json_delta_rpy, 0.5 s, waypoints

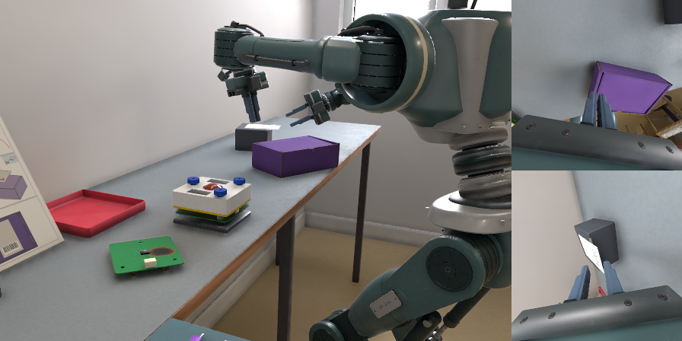R 669 -181 102, 51 75 -42, -35 -27 -90, 26. L 536 97 151, -20 -14 -97, -6 -99 15, 4. Base. Camera -477 963 372, 73 -63 -27, -65 -76 2

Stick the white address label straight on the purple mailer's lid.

{"right": {"position": {"x": 21.8, "y": 30.9, "z": -15.8}}, "left": {"position": {"x": 0.3, "y": 0.5, "z": 0.0}, "rotation": {"roll": 0.1, "pitch": -0.1, "yaw": 0.5}, "grip": 0.06}, "base": {"forward": 0.0, "left": -0.1, "turn_left": 0.0}}
